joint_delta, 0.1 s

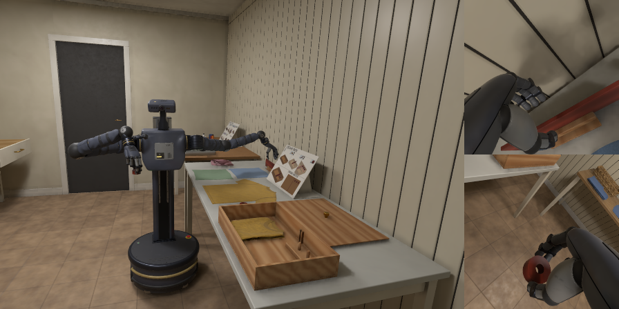R joints 86 55 -61 127 75 -88 49, 461 -165 193, 0 0 -100, 94 35 0, 38, tips 15 20 124, 23 73 126, 6 73 125, -10 43 56, -22 42 51. L joints 110 130 -70 54 56 -72 3, -81 892 108, 0 0 -100, -6 -100 0, 50, tips 15 -14 124, 21 -79 125, 4 -79 125, -12 -80 122, -27 -82 109. Torso joints 572. Base. Camera 1984 -92 605, -94 29 -21, 28 96 4

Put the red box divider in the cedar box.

R500500500500500500500485t500510498i499496499m500495499r500500500l500500500 L500500500500500500501501t500500500i500500500m500501500r500500500 B500500500
